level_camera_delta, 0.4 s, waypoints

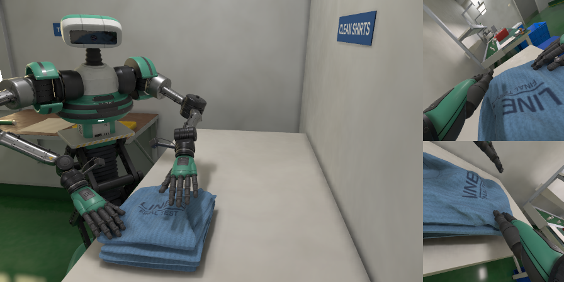R -324 565 835, 16 99 -1, 74 -13 -66, 30, tips 56 104 74, 27 144 97, 4 153 102, -18 145 98, -39 123 85. L -99 485 856, 0 97 -26, -1 26 97, 28, tips 55 -104 74, 26 -140 101, 4 -154 102, -18 -145 98, -40 -123 85. Base. Camera 589, 0 32 95, 100 0 0

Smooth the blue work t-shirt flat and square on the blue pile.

R500501500500500500499t499501500i500500500m500499501r500500500l499499500 L505520465498492500501t500500500i500496495m500501500r500500500l500500500 B500500500
